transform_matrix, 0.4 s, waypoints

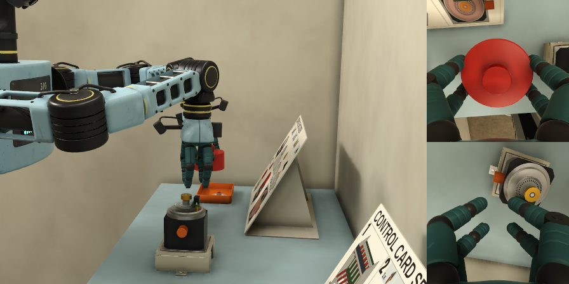R 501 -44 210, -2 0 -100, -31 95 0, 23, tips 19 -20 131, 19 19 131, -19 20 131, -19 -19 131. L 488 213 209, 30 -1 -95, -5 -100 0, 68, tips 20 41 130, 19 -43 131, -19 -42 131, -19 40 131. Base. Camera 693 -1187 513, -13 97 -19, 99 14 1
right matrix: -0.950 -0.311 -0.020 0.501 -0.311 0.950 -0.003 -0.044 0.020 0.003 -1.000 0.210; gripper: 0.023; thumb: 0.019 -0.020 0.131; index: 0.019 0.019 0.131; middle: -0.019 0.020 0.131; ring: -0.019 -0.019 0.131
left matrix: 0.954 -0.049 0.297 0.488 -0.047 -0.999 -0.014 0.213 0.297 -0.001 -0.955 0.209; gripper: 0.068; thumb: 0.020 0.041 0.130; index: 0.019 -0.043 0.131; middle: -0.019 -0.042 0.131; ring: -0.019 0.040 0.131
base: 0.000 0.000 0.000

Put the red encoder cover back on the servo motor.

right matrix: -0.548 -0.802 0.236 0.466 -0.826 0.564 -0.002 -0.166 -0.131 -0.196 -0.972 0.217; gripper: 0.024; thumb: 0.019 -0.019 0.130; index: 0.019 0.020 0.131; ring: -0.019 -0.020 0.131
left matrix: 0.901 -0.339 0.270 0.476 -0.325 -0.941 -0.098 0.083 0.287 0.000 -0.958 0.216; gripper: 0.053; thumb: 0.019 0.002 0.119; index: 0.019 0.015 0.107; middle: -0.019 0.016 0.106; ring: -0.019 -0.016 0.106
